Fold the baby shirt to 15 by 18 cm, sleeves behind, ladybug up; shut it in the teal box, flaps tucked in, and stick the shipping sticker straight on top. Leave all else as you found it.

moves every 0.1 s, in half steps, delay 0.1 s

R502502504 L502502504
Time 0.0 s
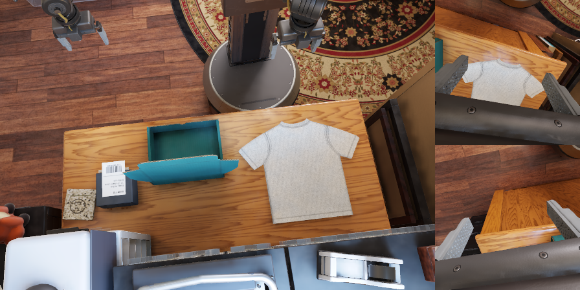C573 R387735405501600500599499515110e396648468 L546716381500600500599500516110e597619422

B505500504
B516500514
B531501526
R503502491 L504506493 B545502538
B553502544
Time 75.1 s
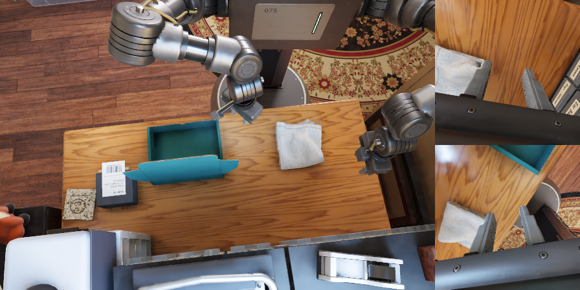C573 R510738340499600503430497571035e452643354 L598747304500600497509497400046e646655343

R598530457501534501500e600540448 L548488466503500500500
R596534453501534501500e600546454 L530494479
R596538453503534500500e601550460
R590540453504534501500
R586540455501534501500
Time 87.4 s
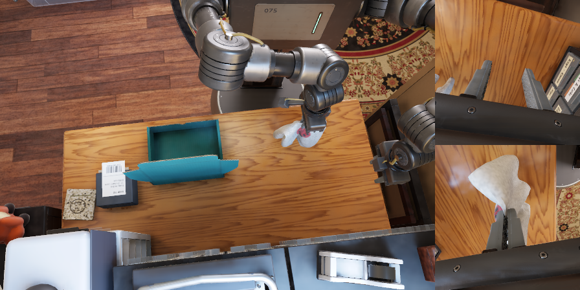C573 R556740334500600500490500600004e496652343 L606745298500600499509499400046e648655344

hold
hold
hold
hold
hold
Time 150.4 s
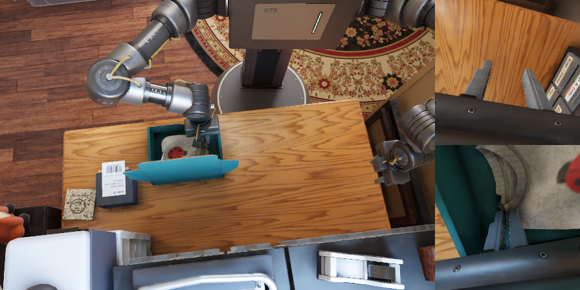C573 R478784336503598481400501490008e423687350 L606745298500600499509499400046e648655344

L500502506
R504502504501500499507 L496500507500502500500
R506502503500500497500 L493498510500504500500
R506500503 L489498515500504500500
R503490503 L485496519500504500500
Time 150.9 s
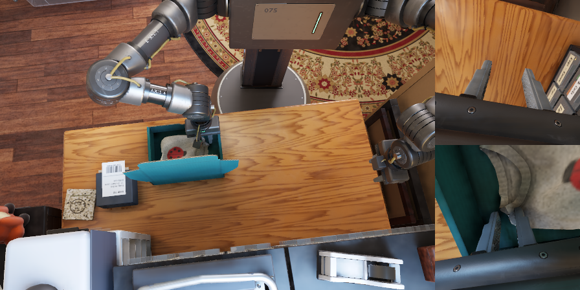C573 R479785336504598482401502490022e423687350 L605745299500600499508499400046e648654344

R501478501 L484494520
R500464503e506466505 L481494523500504500500
R499452501500500503500e504456507 L475494526
R499446499e502458510 L471492531500504500500
R497446497499500501503 L470490532
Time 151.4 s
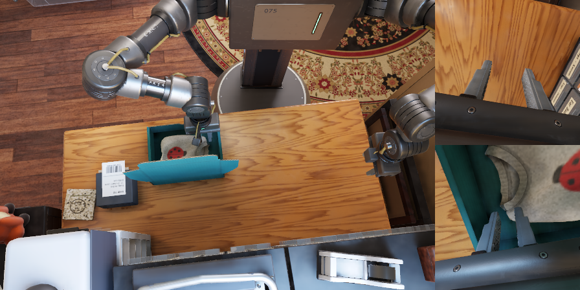C573 R479776335503598481400501490022e423680351 L600743304500600499505499400046e647653345

R494450495 L467490535501504501500e470492491
R491454492497502497500 L463490539
R485456489496502496500 L462488541500504500500
R480456487494500497500 L459488544500504500500
R473456483494500497500 L456486547
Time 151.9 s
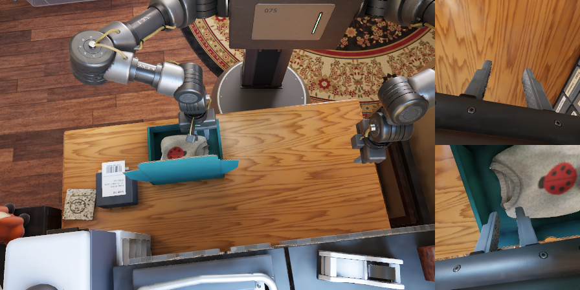C573 R476763333505598479400503491025e419671358 L591740313500600499501499400046e643649346

R468456478494500497504 L455486548500504500500
R465456476494500497500 L451486550
R462456473494500497500 L448484553500504500500
R457456470493500496500e474498536 L447484554503504500500
R458460472 L451484553
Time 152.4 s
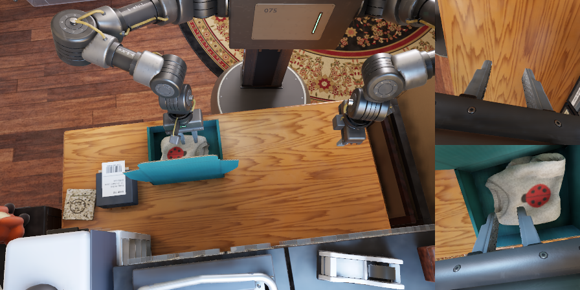C573 R467751326507596474401505490029e409668370 L578736325500600499498499400046e636645346

R473474483497500497500 L467490535500502500500
hold
R501500501
L503502503501500501500
L502502504
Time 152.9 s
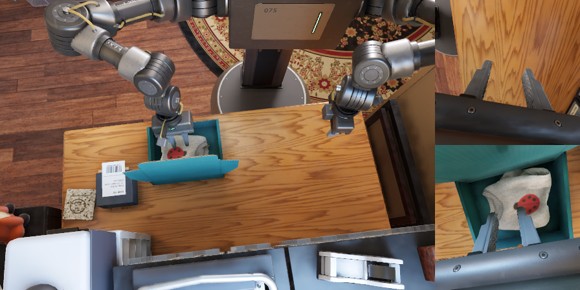C573 R462746322509596472401507490029e405668377 L573734330501600499497500400046e631642346

hold
R496510516504500501508
R490522537510500504500
R485532551517500505516 L500502503
R484536556520500505500
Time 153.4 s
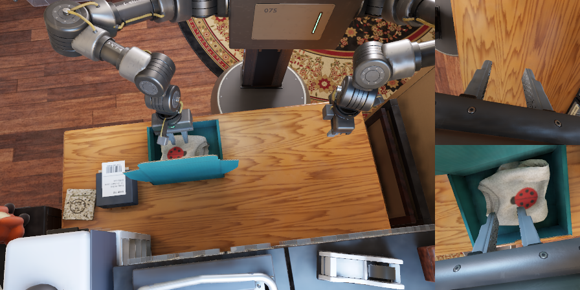C573 R460749327507597477401505491036e404669377 L573734330500600500497500400046e631643346

R483538553520500505509
R485540549520500505500
R487540543520500505507
R490540540520498505500
R493540534520498505507e520510464
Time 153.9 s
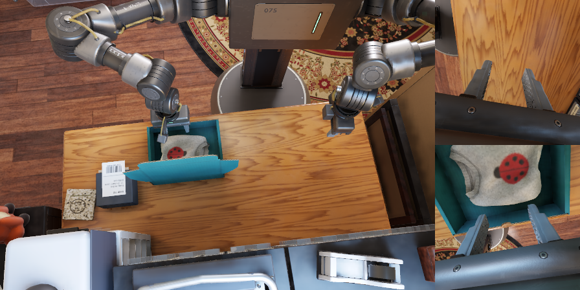C573 R456759339503600495400503491059e404673376 L573734330500600500497500400046e631643346

R494540527520500505500
R495540520516500504500
R498542517510500501500
R499544513504500501500
R500548511503500500500
